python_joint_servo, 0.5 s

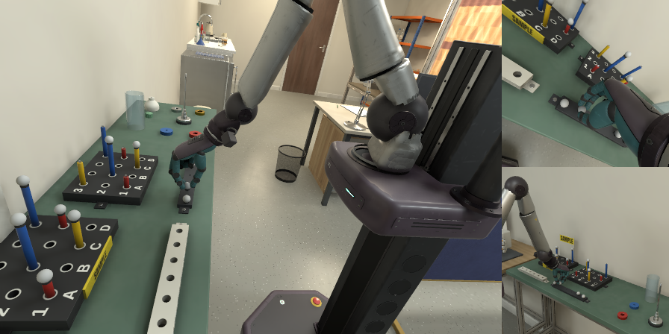R joints 20 38 3 123 -29 -18 13, 492 -84 895, 0 0 -100, 100 -1 0, 9, tips 15 34 124, 24 58 126, 6 58 125, -10 40 60, -21 40 54. Torso joints 739. Base. Camera 455 516 1283, -17 -87 -47, -98 11 15
arm.servo_j([0.345, 0.658, 0.051, 2.139, -0.511, -0.314, 0.232])
arm.gripper.move(0.009)
arm.move_thumb(0.015, 0.034, 0.124)
arm.move_index(0.024, 0.058, 0.126)
arm.move_middle(0.006, 0.058, 0.125)
arm.move_ring(-0.010, 0.040, 0.060)
arm.move_little(-0.021, 0.040, 0.054)
torso.move(0.739)
base.move(0.000, 0.000, 0.000)

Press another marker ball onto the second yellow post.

arm.servo_j([0.476, 0.658, 0.310, 1.849, -0.604, 0.036, 0.316])
arm.gripper.move(0.000)
arm.move_thumb(0.016, 0.047, 0.120)
arm.move_index(0.022, 0.049, 0.123)
arm.move_middle(0.006, 0.051, 0.122)
arm.move_ring(-0.010, 0.041, 0.057)
arm.move_little(-0.021, 0.041, 0.051)
